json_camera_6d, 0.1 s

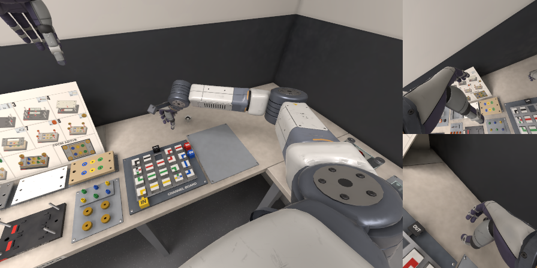R -143 -47 736, 0 70 72, -62 -56 55, 39, tips 15 20 124, 24 73 126, 6 73 126, -10 40 66, -21 39 59. L -325 -187 372, 0 70 72, 61 57 -56, 96, tips 15 12 123, 21 -106 124, 4 -106 125, -13 -107 122, -28 -104 102. Base. Camera 1430, 0 -70 -71
{"right": {"position": [-0.143, -0.047, 0.736], "rotation": [-0.785, 0.445, -0.431, -0.619, -0.561, 0.549], "gripper": 0.039, "thumb": [0.015, 0.020, 0.124], "index": [0.024, 0.073, 0.126], "middle": [0.006, 0.073, 0.126], "ring": [-0.010, 0.040, 0.066], "little": [-0.021, 0.039, 0.059]}, "left": {"position": [-0.325, -0.187, 0.372], "rotation": [0.794, -0.435, 0.424, 0.608, 0.568, -0.556], "gripper": 0.096, "thumb": [0.015, 0.012, 0.123], "index": [0.021, -0.106, 0.124], "middle": [0.004, -0.106, 0.125], "ring": [-0.013, -0.107, 0.122], "little": [-0.028, -0.104, 0.102]}, "base": [0.000, 0.000, 0.000]}

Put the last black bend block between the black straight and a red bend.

{"right": {"position": [-0.111, -0.081, 0.770], "rotation": [-0.746, 0.478, -0.463, -0.665, -0.533, 0.522], "gripper": 0.039, "thumb": [0.015, 0.019, 0.124], "index": [0.023, 0.073, 0.126], "middle": [0.006, 0.073, 0.126], "ring": [-0.010, 0.040, 0.066], "little": [-0.021, 0.039, 0.059]}, "left": {"position": [-0.325, -0.187, 0.372], "rotation": [0.794, -0.435, 0.425, 0.608, 0.567, -0.556], "gripper": 0.096, "thumb": [0.015, 0.012, 0.123], "index": [0.021, -0.106, 0.124], "middle": [0.004, -0.106, 0.125], "ring": [-0.013, -0.107, 0.122], "little": [-0.028, -0.104, 0.102]}, "base": [0.000, 0.000, 0.000]}
